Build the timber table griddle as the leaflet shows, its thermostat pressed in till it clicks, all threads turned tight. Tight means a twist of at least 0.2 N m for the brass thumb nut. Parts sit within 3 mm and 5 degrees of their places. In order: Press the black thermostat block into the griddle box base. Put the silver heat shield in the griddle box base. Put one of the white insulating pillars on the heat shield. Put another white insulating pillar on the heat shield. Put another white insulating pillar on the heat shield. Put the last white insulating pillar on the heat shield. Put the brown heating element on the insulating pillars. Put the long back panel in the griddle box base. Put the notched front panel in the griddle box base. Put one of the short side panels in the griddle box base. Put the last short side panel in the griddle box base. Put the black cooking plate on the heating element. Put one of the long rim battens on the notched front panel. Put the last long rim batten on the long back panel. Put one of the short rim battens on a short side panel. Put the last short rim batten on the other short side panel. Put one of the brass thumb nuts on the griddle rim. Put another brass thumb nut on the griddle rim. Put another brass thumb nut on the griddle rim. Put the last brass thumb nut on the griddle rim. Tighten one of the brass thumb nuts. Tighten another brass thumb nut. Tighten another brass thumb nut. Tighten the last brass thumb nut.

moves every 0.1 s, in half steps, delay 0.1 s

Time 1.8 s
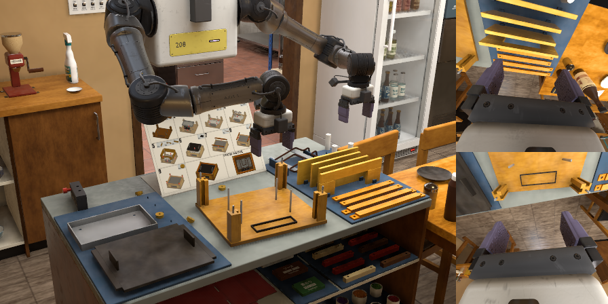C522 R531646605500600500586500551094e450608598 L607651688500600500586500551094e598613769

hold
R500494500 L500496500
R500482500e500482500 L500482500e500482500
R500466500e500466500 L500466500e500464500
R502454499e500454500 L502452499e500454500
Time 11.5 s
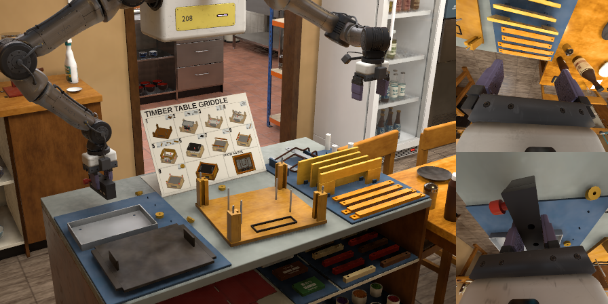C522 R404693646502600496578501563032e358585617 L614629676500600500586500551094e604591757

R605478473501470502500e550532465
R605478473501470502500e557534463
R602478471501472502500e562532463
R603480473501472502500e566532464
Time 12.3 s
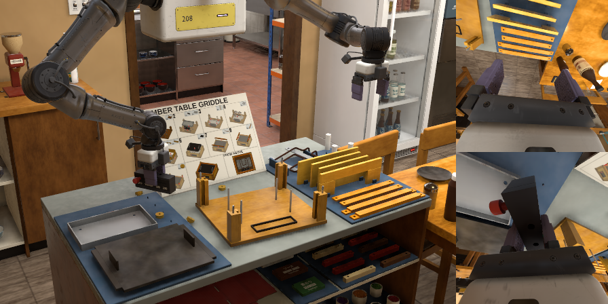C522 R448684634502600497544502590032e383598603 L614629676500600500586500551094e604591757

R603478473500472500500
R603478473500472500500
R603478473501470502500
R602478471501470502500e597494469
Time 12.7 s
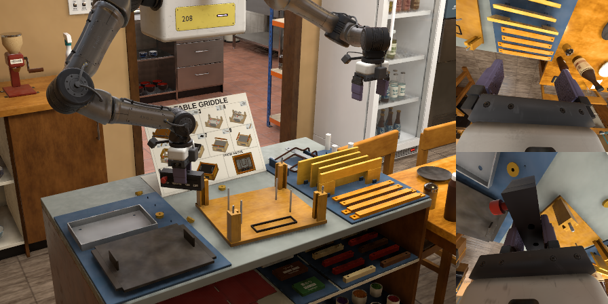C522 R469680628501600498523502597032e402601596 L614629676500600500586500551094e604591757

R604478471500470500500
R605478473500470500500
R603480473500470500500
R603484473500470500500
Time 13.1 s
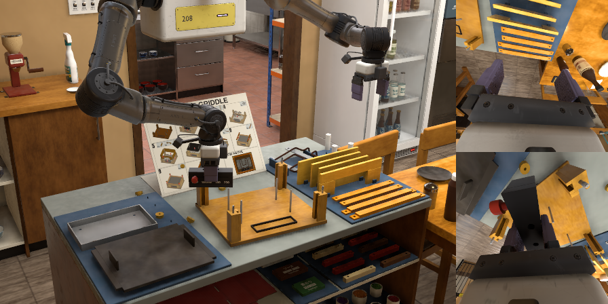C522 R494675622500600498498502600032e427600590 L614629676500600500586500551094e604591757

R603490473503470501500
R605498473503470501500
R603514473500472500500
R595530476500474500500
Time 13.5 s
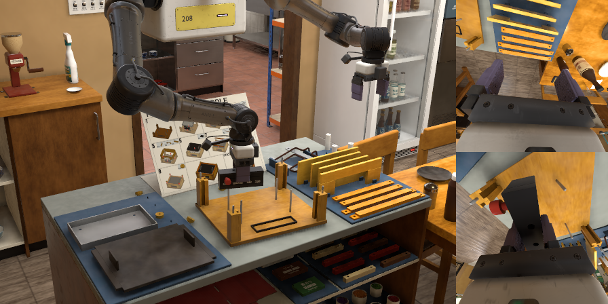C522 R514673617500600500479500598032e442598590 L614629676500600500586500551094e604591757

R581550478500476500500e585508536
R565566481499480498500e573518544
R544582488499486498500e559532552
R527586493500492500500e546538557
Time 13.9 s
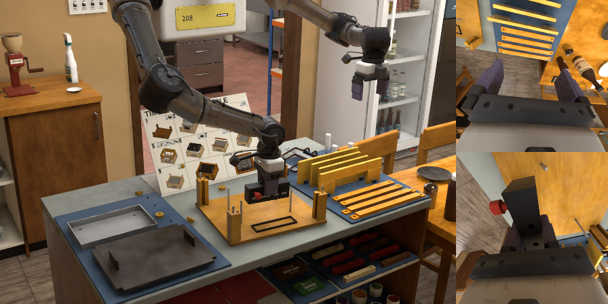C522 R531683612500600500462500592032e460600598 L614629676500600500586500551094e604590757

R512570498e532532546
R504548499e517520532
R497524499497500499500
hold
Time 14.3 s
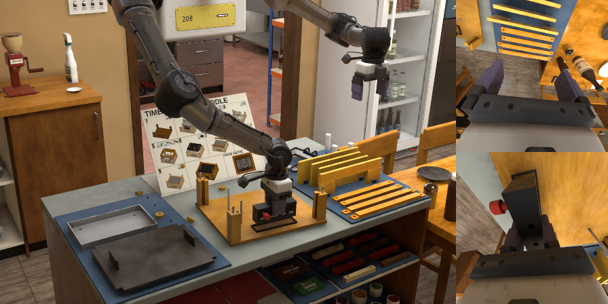C522 R536698611500600500458500591032e468606608 L614629676500600500586500551094e604591757

hold
hold
hold
R500506500
R503512501
